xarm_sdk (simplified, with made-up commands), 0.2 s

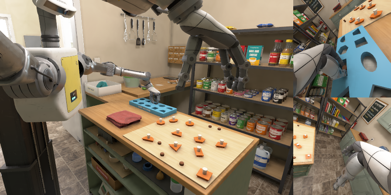R 532 -414 436, 0 0 -100, 100 0 0, 104, tips 9 -10 133, 25 112 135, 7 113 135, -11 113 131. L 587 646 35, 4 -3 -100, -81 58 -5, 6, tips 16 -33 135, 17 -64 136, 7 -47 75, -11 -44 66. Base. Camera 363 -772 515, 10 95 -28, 99 -10 0
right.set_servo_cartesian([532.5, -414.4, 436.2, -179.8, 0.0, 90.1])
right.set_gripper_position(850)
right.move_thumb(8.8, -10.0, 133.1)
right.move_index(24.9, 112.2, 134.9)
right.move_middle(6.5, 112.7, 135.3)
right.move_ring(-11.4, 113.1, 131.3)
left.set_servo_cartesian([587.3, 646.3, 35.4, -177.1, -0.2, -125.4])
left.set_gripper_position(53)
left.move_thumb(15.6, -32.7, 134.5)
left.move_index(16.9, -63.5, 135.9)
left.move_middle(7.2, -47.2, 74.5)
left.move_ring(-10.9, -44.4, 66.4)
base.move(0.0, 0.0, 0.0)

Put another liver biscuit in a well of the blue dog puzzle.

right.set_servo_cartesian([532.2, -414.4, 436.3, -179.9, -0.1, 90.1])
left.set_servo_cartesian([587.1, 645.5, 36.2, -177.1, -0.2, -125.3])
left.set_gripper_position(0)
left.move_thumb(15.7, -36.1, 133.5)
left.move_index(17.1, -60.6, 134.8)
left.move_middle(7.1, -47.1, 74.3)
left.move_ring(-10.9, -44.5, 66.3)
